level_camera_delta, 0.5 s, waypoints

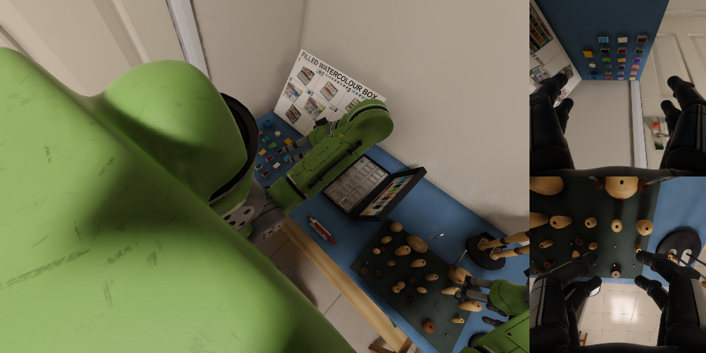R 538 634 -5, 1 100 -1, 75 -2 -67, 46, tips 19 -31 146, 18 31 146, -18 31 146, -18 -31 146. L 126 539 439, -38 81 45, -77 0 -64, 125, tips 18 70 147, 18 -70 146, -18 -70 147, -18 70 147. Base. Head 55 60. Camera 1525, 0 86 50, 100 0 0

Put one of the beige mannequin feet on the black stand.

R500511501500500500501t500500499i500500500m500500500r500500500 L500511501500500500499i500500500m500500500 B500500500 E500500
